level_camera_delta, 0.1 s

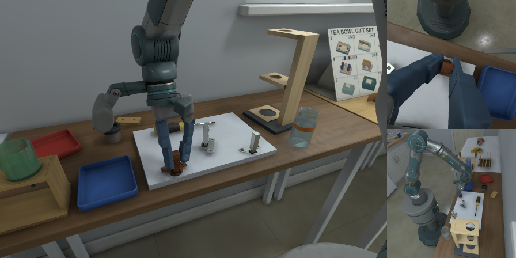R -46 320 368, 12 95 -30, -93 0 -38, 16. Base. Camera 378, 0 53 85, 100 -1 0

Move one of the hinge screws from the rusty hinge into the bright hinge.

R500494500500499500493 B500500500
